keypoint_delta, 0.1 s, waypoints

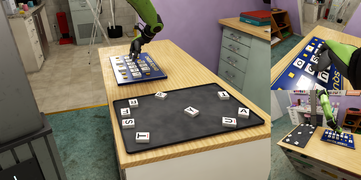R -42 395 1076, -36 91 -19, -32 7 95, 21, tips 15 22 124, 15 72 126, 6 43 74, -10 40 66. Base. Camera 1344, -3 48 88, 100 7 0

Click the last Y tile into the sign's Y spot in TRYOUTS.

R500499499498501505501501496t500499500i499499500m500500499r500500499 B500500483
